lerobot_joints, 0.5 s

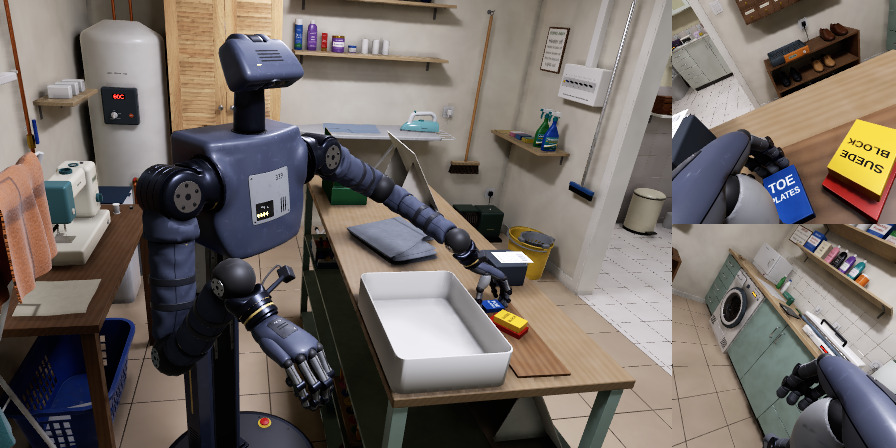R joints 7 9 10 139 14 -90 0, 480 -270 205, 34 0 -94, 94 0 34, 40, tips 15 19 124, 21 74 125, 4 74 125, -12 75 122, -27 77 109. L joints 4 63 -19 94 24 -53 86, 523 516 25, 25 -13 -96, -61 -79 -5, 67, tips 15 -2 125, 21 -83 125, 4 -85 126, -12 -88 122, -26 -82 111. Torso joints 783. Base. Camera 860 -758 769, -54 74 -40, 79 61 7
{"right_j1.pos": 7.3, "right_j2.pos": 9.3, "right_j3.pos": 10.4, "right_j4.pos": 138.7, "right_j5.pos": 13.9, "right_j6.pos": -90.2, "right_j7.pos": 0.2, "right_grip.pos": 42, "right_thumb_x.pos": 14.8, "right_thumb_y.pos": 19.4, "right_thumb_z.pos": 124.1, "right_index_x.pos": 21.1, "right_index_y.pos": 74.3, "right_index_z.pos": 125.3, "right_middle_x.pos": 4.2, "right_middle_y.pos": 74.4, "right_middle_z.pos": 125.3, "right_ring_x.pos": -12.4, "right_ring_y.pos": 74.8, "right_ring_z.pos": 121.7, "right_little_x.pos": -27.3, "right_little_y.pos": 77.3, "right_little_z.pos": 108.9, "left_j1.pos": 4.5, "left_j2.pos": 63.0, "left_j3.pos": -19.3, "left_j4.pos": 94.1, "left_j5.pos": 24.3, "left_j6.pos": -53.1, "left_j7.pos": 85.8, "left_grip.pos": 69, "left_thumb_x.pos": 15.4, "left_thumb_y.pos": -2.5, "left_thumb_z.pos": 124.7, "left_index_x.pos": 21.3, "left_index_y.pos": -83.4, "left_index_z.pos": 125.3, "left_middle_x.pos": 3.7, "left_middle_y.pos": -84.8, "left_middle_z.pos": 125.5, "left_ring_x.pos": -12.5, "left_ring_y.pos": -88.1, "left_ring_z.pos": 121.8, "left_little_x.pos": -26.4, "left_little_y.pos": -82.3, "left_little_z.pos": 111.0, "t1.pos": 783.5, "forward.pos": 0.0, "left.pos": 0.0, "turn_left.pos": 0.0}

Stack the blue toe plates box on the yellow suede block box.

{"right_j1.pos": 7.4, "right_j2.pos": 9.2, "right_j3.pos": 10.3, "right_j4.pos": 138.7, "right_j5.pos": 13.9, "right_j6.pos": -90.2, "right_j7.pos": 0.3, "right_grip.pos": 42, "right_thumb_x.pos": 14.6, "right_thumb_y.pos": 18.6, "right_thumb_z.pos": 124.8, "right_index_x.pos": 21.0, "right_index_y.pos": 74.7, "right_index_z.pos": 125.6, "right_middle_x.pos": 4.2, "right_middle_y.pos": 74.8, "right_middle_z.pos": 125.7, "right_ring_x.pos": -12.4, "right_ring_y.pos": 74.9, "right_ring_z.pos": 121.7, "right_little_x.pos": -27.2, "right_little_y.pos": 77.1, "right_little_z.pos": 108.9, "left_j1.pos": 4.5, "left_j2.pos": 62.9, "left_j3.pos": -19.4, "left_j4.pos": 93.9, "left_j5.pos": 24.1, "left_j6.pos": -53.0, "left_j7.pos": 85.7, "left_grip.pos": 54, "left_thumb_x.pos": 14.6, "left_thumb_y.pos": -8.5, "left_thumb_z.pos": 124.7, "left_index_x.pos": 21.3, "left_index_y.pos": -73.9, "left_index_z.pos": 125.4, "left_middle_x.pos": 3.8, "left_middle_y.pos": -75.1, "left_middle_z.pos": 125.6, "left_ring_x.pos": -12.3, "left_ring_y.pos": -79.6, "left_ring_z.pos": 121.8, "left_little_x.pos": -27.4, "left_little_y.pos": -89.5, "left_little_z.pos": 108.9, "t1.pos": 783.4, "forward.pos": 0.0, "left.pos": 0.0, "turn_left.pos": 0.0}
